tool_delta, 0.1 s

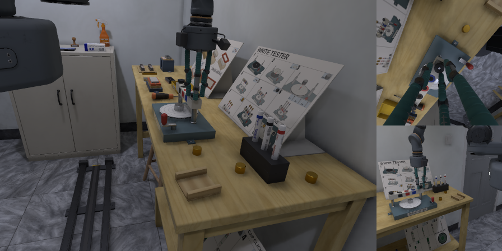R 36 215 714, 0 100 -1, -1 -1 -100, 36. Base. Camera 348, 2 42 91, 100 -6 0

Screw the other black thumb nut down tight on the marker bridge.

R500500500500500522464 B500500500
